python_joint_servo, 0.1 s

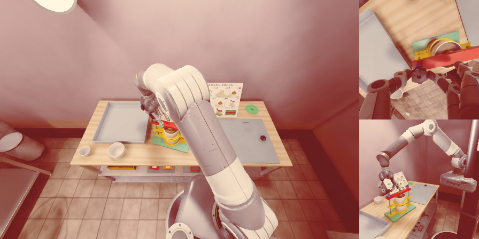R joints -58 44 -7 83 -11 63 136, 438 511 280, 0 0 -100, -24 -97 0, 34, tips 0 -30 175, 30 95 176, 0 27 177, -30 95 176. Torso joints 943. Base. Head 19 55. Camera 8 181 981, 54 19 -82, 33 -94 0
arm.servo_j([-1.015, 0.771, -0.124, 1.443, -0.187, 1.097, 2.372])
arm.gripper.move(0.034)
arm.move_thumb(0.000, -0.030, 0.175)
arm.move_index(0.030, 0.095, 0.176)
arm.move_middle(0.000, 0.027, 0.177)
arm.move_ring(-0.030, 0.095, 0.176)
torso.move(0.943)
base.move(0.000, 0.000, 0.000)
head.move(0.339, 0.966)

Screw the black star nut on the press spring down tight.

arm.servo_j([-1.070, 0.776, -0.207, 1.443, -0.117, 1.105, 2.654])
arm.gripper.move(0.019)
arm.move_thumb(0.000, -0.008, 0.167)
arm.move_middle(0.000, -0.006, 0.163)
